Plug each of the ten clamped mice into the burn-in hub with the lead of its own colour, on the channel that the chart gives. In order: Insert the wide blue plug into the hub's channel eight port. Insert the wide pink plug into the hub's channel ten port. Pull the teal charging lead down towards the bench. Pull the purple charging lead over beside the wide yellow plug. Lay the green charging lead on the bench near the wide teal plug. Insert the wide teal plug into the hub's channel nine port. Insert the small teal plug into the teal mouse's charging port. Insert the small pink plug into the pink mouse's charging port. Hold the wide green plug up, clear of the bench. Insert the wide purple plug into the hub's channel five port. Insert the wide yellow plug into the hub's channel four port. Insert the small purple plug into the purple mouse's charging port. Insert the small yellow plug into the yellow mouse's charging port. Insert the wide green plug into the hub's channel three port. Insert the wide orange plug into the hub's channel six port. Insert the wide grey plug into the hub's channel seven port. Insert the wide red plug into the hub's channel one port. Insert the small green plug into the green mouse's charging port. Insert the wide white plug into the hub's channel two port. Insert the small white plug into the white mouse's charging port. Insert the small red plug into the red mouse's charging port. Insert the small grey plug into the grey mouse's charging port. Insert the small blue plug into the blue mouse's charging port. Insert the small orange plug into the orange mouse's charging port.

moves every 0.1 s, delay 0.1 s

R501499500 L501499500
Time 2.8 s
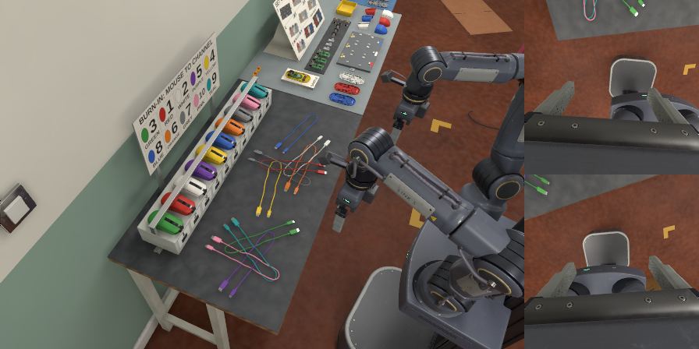C553 R605708445500600500556500583110e683656450 L558707376500600500556500583110e612658320

B504501501
B513503505
B526506511
B538509517
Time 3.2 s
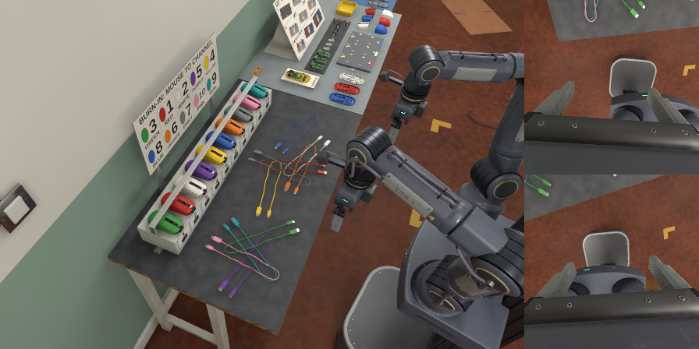C553 R602707446500600500555500583110e680656451 L556706376500600500555500583110e610658320

B549511521
B557513524
R500500500 L500500500 B563515526
B566516528
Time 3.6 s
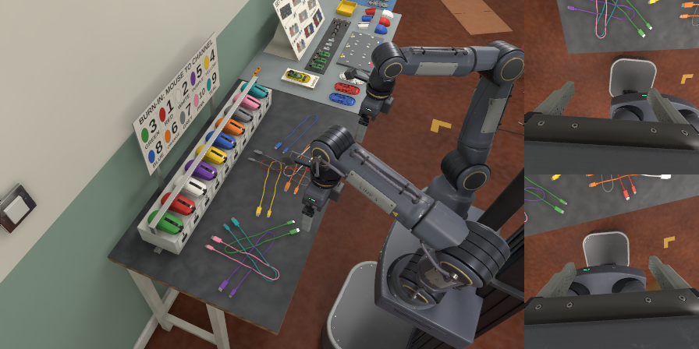C553 R578707449500600500550500587110e658656459 L536706377500600500550500587110e596658324

B564515527
B562514526
B555513523
B547511520
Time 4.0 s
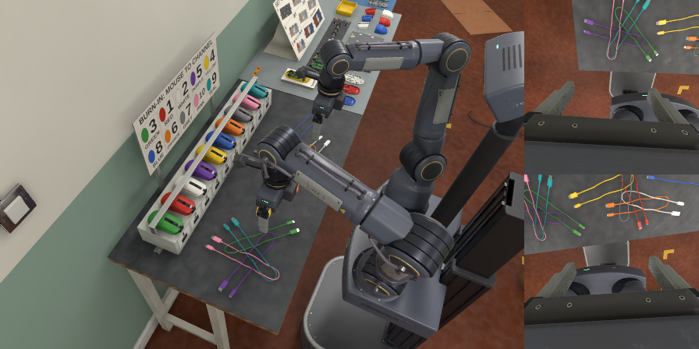C553 R547708451501600500544500590110e627656467 L510707376500600500543500590110e574658328

B537508516
B524505510
hold
hold
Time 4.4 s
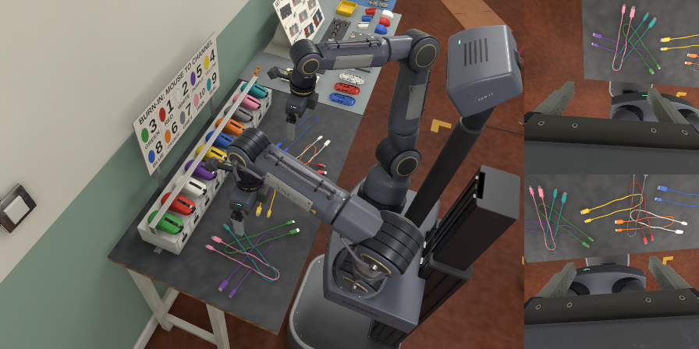C553 R531708451501600500540500592110e608656470 L498707374501600500540500592110e562658329

hold
hold
hold
hold
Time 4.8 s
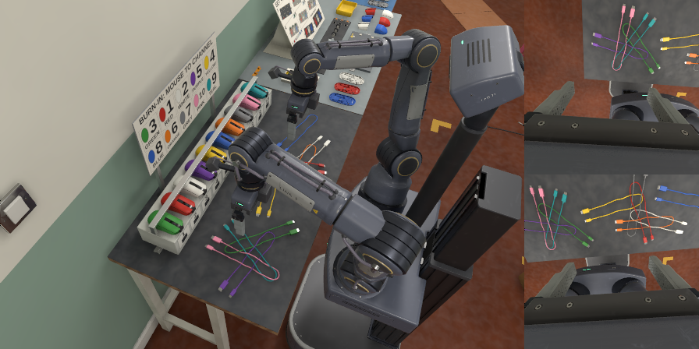C553 R532708451500600500540500592110e607656470 L498707374500600500540500592110e562658329

hold
hold
R501508507500495501460 L498507493500503501460
R500519516501490502460 L493515485500507501460
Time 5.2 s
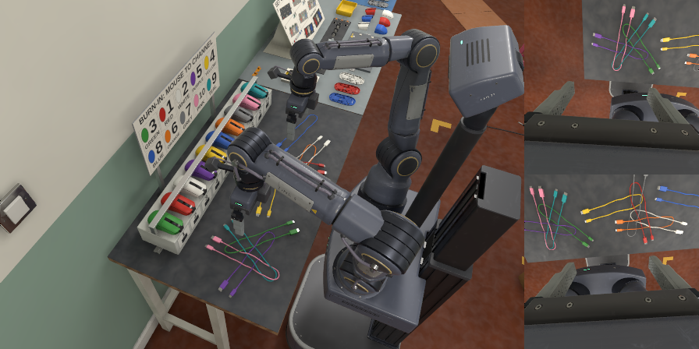C553 R532708451500600500539500592110e607656470 L498707374500600500540500592110e561658329

R500532527501484503460 L488525474501512501460
R500540535501479503500 L485531466501515502500
R501545539501476504460 L483536462502517503460
R501547540501475505460 L482538461502518503460
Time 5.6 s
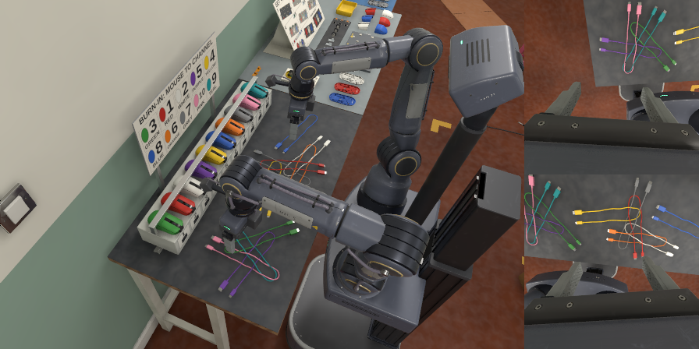C553 R531722463497600500516500599083e610657473 L493718363498600501555500583083e564658328

R500549542500475505460 L481540459502519503460
R500547541500475505460 L481538460501519503460
R500547541500475505460 L482536462501518502460
R500548542499474505467 L484534465501516502468
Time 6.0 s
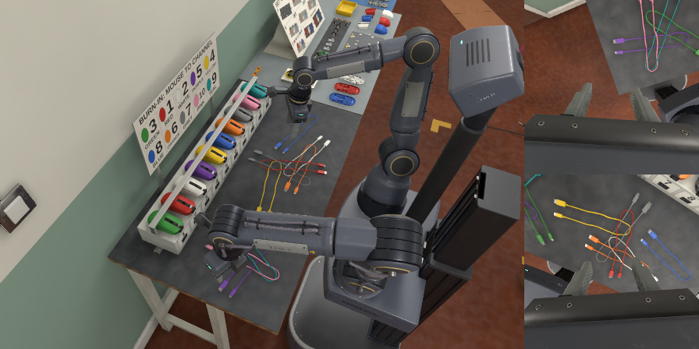C553 R530742480490599498480500598052e610658476 L485734346496600505576500565050e563658328

R500548541499474504500 L488525473501512502500
R500548541499474504500 L493516482501508501500
R500547541498474504500 L497507491500504501500
R500548542498474504500
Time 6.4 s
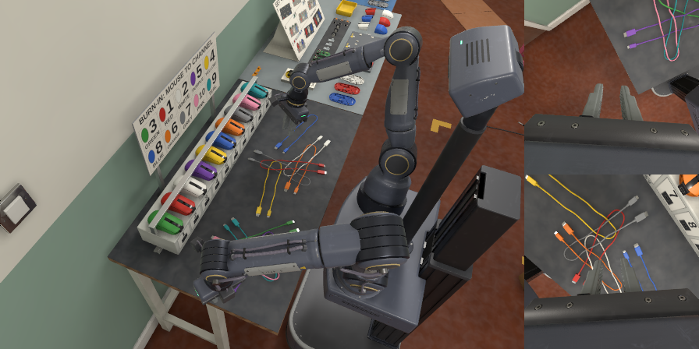C553 R530762497487599491446501584026e602661482 L480744336496600508585500553026e557658330

R500546538498476504500
R500542534498479503500 L502499500500500500500
R501534526498485502500
R500524516499491502500
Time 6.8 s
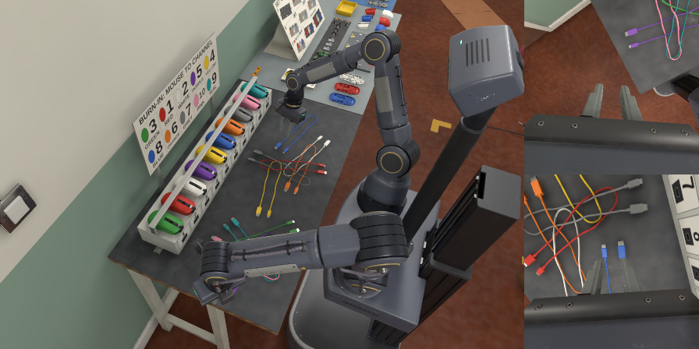C553 R529780512487598483422501563026e592671496 L480744336495600507585500553026e556658330

R500512507
hold
hold
R501499499
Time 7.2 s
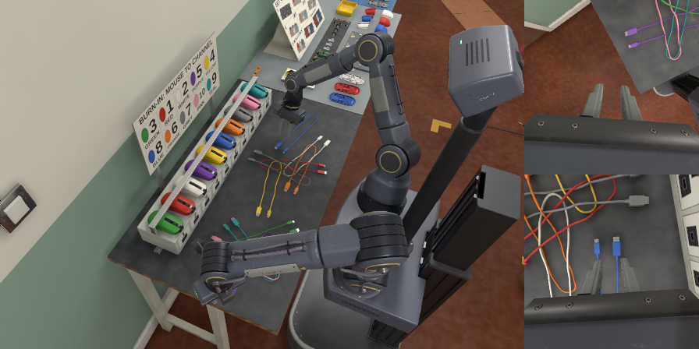C553 R529785515487597481419500559026e590676500 L480744336495600507585500553026e556658330

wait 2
R501499499500499500500
R501498499
hold
R501499500
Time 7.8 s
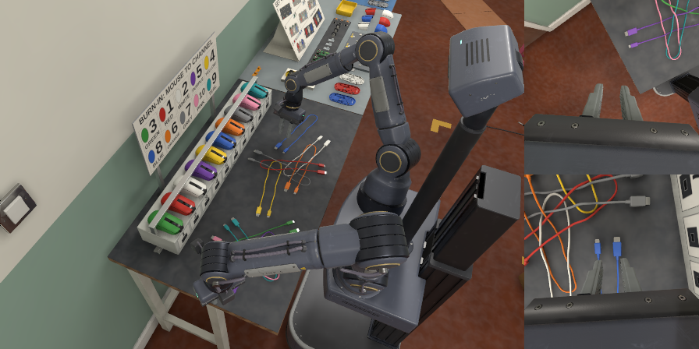C553 R529785514487597481419500558026e590676500 L480744336495600507585500553026e556658330

hold
hold
R497509502500502500500
R493518503500504500500
R492524501500504500500 L501499500
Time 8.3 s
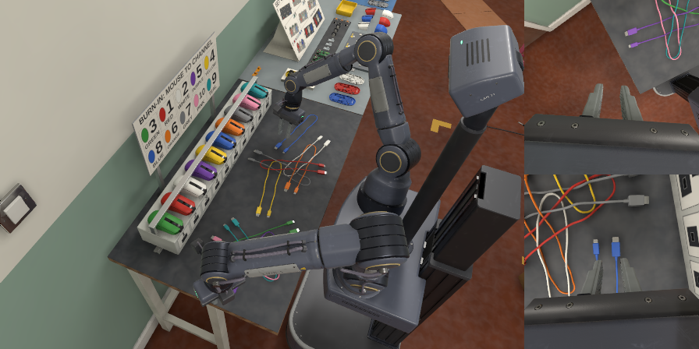C553 R528787515487597482420500560026e589676501 L480744336495600507585500553026e556658330

R494524498
R497523496
R498519497
R499511498
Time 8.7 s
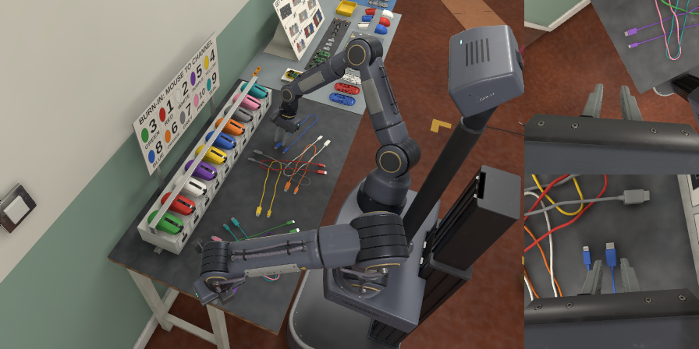C553 R526797514486597482421500562026e584682504 L480744336495600507585500553026e557658330

R500504499
hold
R501500499500500500474
hold
hold
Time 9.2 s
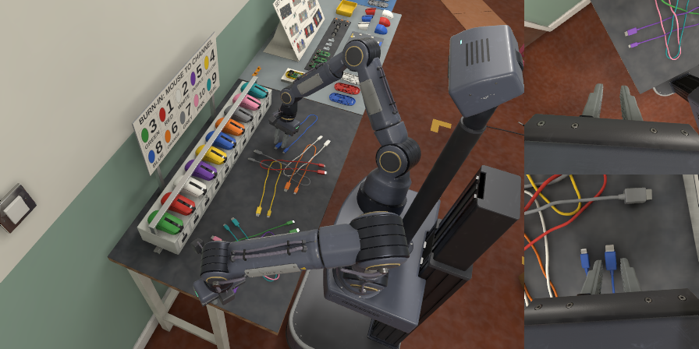C553 R525799514486597482421500562026e582684505 L480744336495600507585500553026e557658330

hold
hold
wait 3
R502489502
R503477504500501500500
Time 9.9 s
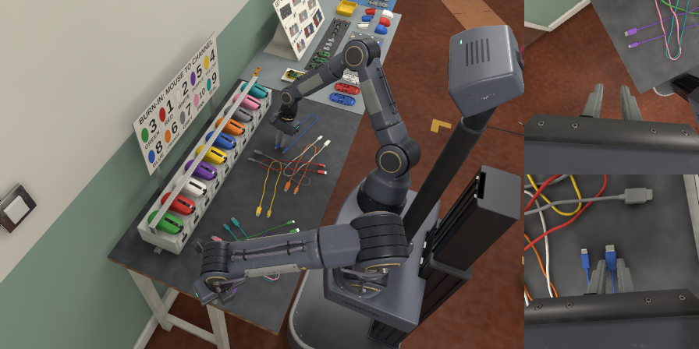C553 R525799514486597482421500562015e582684505 L480744336495600507585500553026e557658330

R499461505500503500500
R494456505500507500500
R491466506500519501500
R490484506500531501500
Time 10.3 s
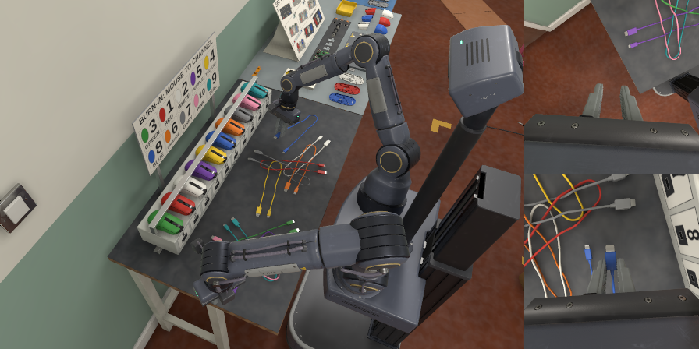C553 R524784516485597483426500567015e587677501 L480744336495600507585500553026e557658330

R489495506499538500500
R488499505500538500500
R486500506500539501500
R486500506500539501500
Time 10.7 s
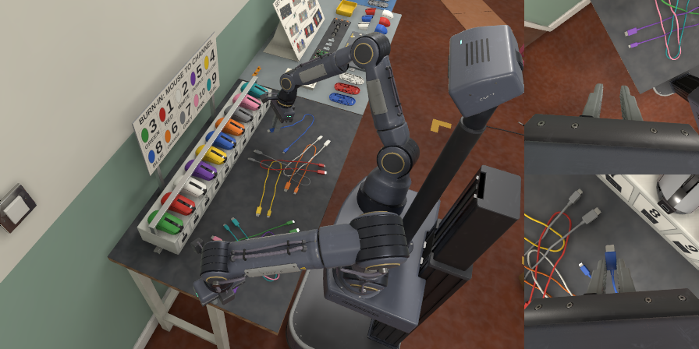C553 R519782518478597493470500595015e585674496 L480744336495600507585500553026e557658330

R486500507500538501500
R485502508500537500500
R484510508500531500500
R484518508500525500500
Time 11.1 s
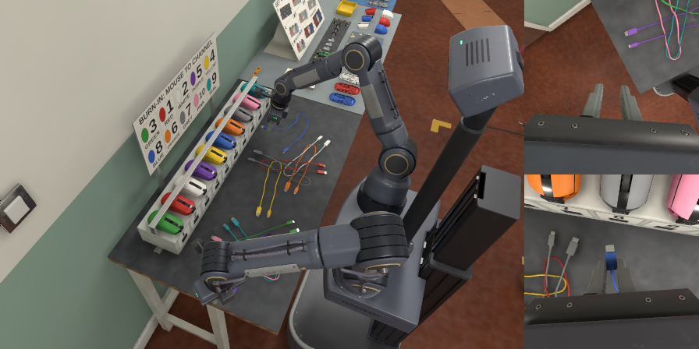C553 R513783522477597505522500598015e578673489 L480744336495600507585500553026e557658330

R488521506501515501500
R492518504
R496510502
R499504500500500500500
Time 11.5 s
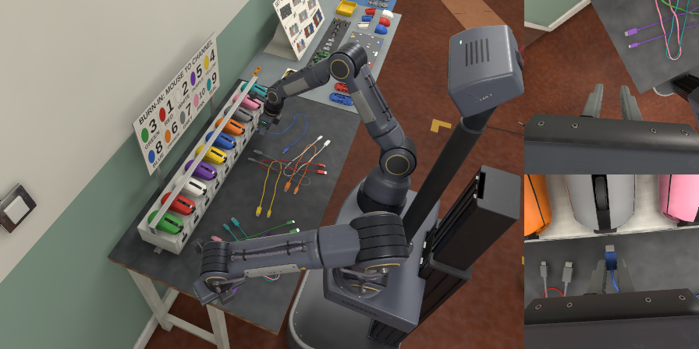C553 R508791524478597510539500592015e568678487 L480744336495600507585500553026e557658330

R501500499
hold
R501499500
R498499501
R495499503
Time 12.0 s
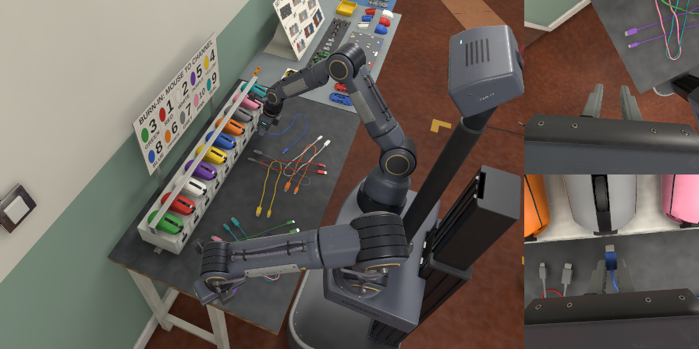C553 R507791524478597510539500592015e567679487 L480744336495600507585500553026e557658330

R494499503
R495499503
R496499502
R496499502
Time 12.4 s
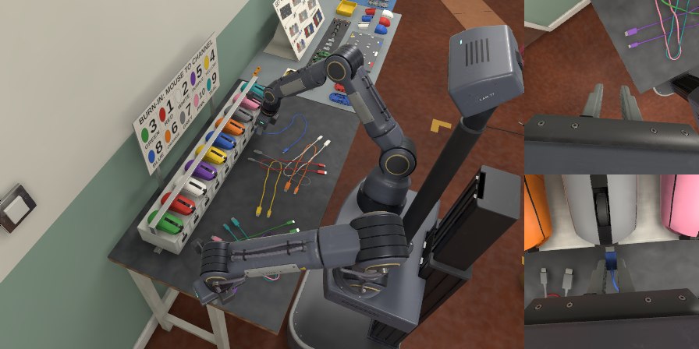C553 R505791525478597510539500592015e566680488 L480744336495600507585500553026e557658330

R495499502
R494499502
R493499503
R493499503
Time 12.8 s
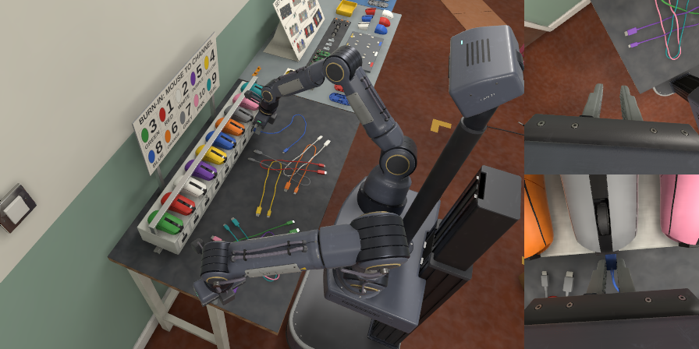C553 R504791525479597509539500592015e565682488 L480744336495600507585500553026e557658330

R492499504
R492499504
hold
hold
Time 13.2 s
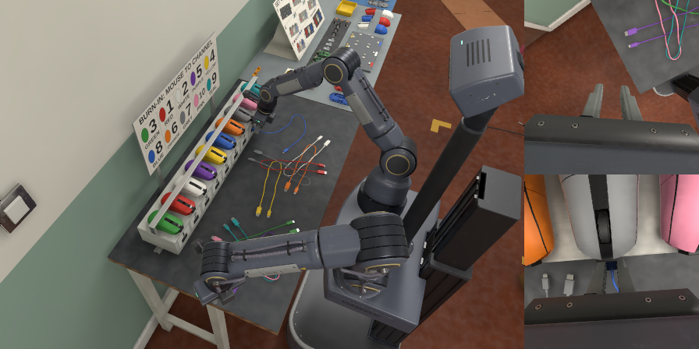C553 R502791526479597509539500592015e564683488 L480744336495600507585500553026e556658330

R499499500
R503499499
R503499498
R503499498
hold
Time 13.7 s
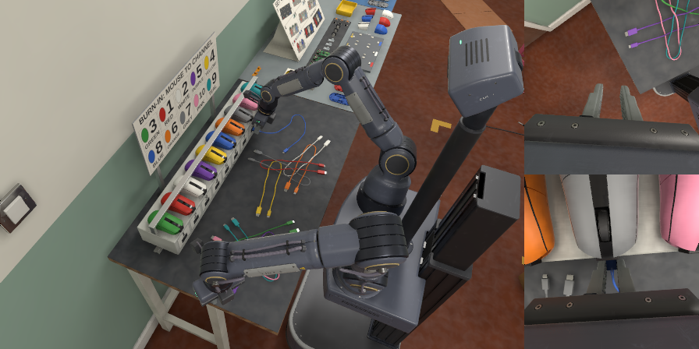C553 R502791526478597510539500592015e564682488 L480744336495600507585500553026e556658330

hold
R501499500500500500500
hold
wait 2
R502499500500500500511
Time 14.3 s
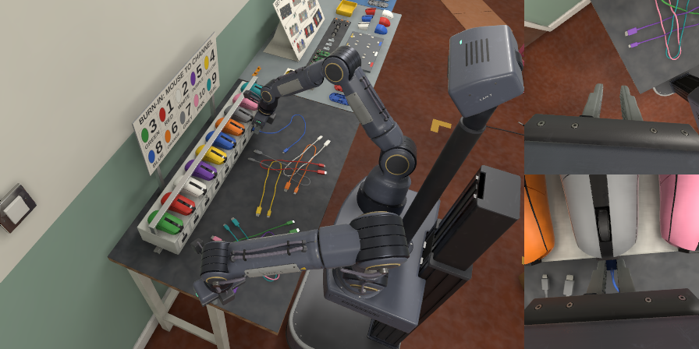C553 R502791526478597510539500592015e564682488 L480744336495600507585500553026e557658330

hold
hold
hold
R501498499
R506492496
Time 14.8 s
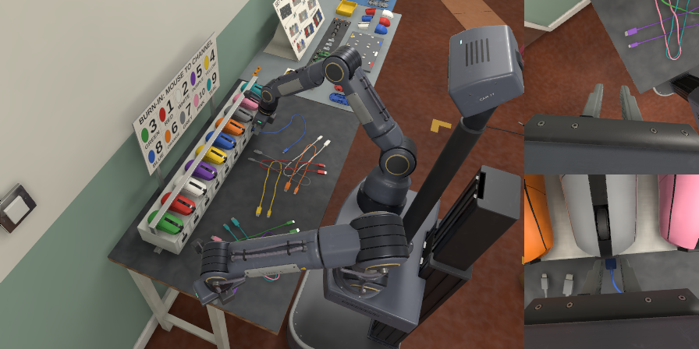C553 R503791526478597510539499592026e565682488 L480744336495600507585500553026e557658330

R512484492
R512477479499500500500
R508475464
R498481451
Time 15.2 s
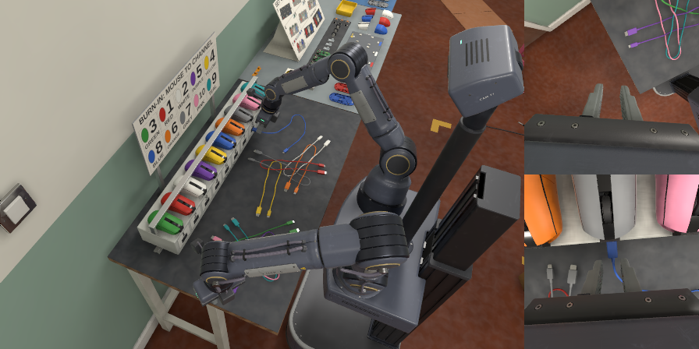C553 R506786522477597510539500592026e569676485 L480744336495600507585500553026e557658330

R489491444500501499500
R483498441
R482500440500501500500
R483499442500501500500
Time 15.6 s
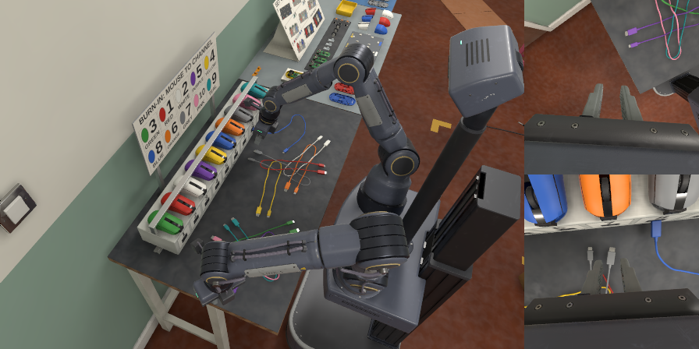C553 R503781500478597510540500592026e568670472 L480744336495600507585500553026e557658330

R482499440
R482499440499501500500
R482499441499501500500
R482499441
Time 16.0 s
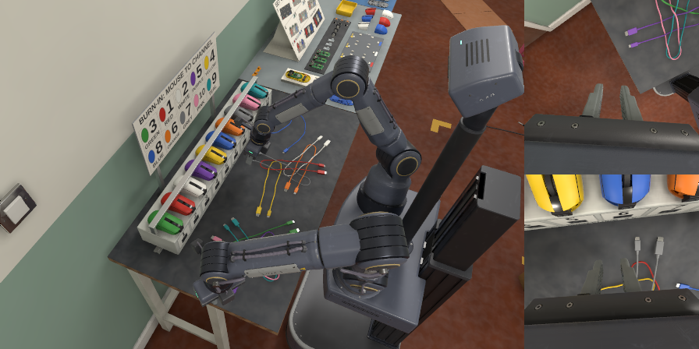C553 R496781476479597510542500591026e564670457 L480744336495600507585500553026e557658330

R482500440500501500500
R482499441
R483499441499501500500
R482499441
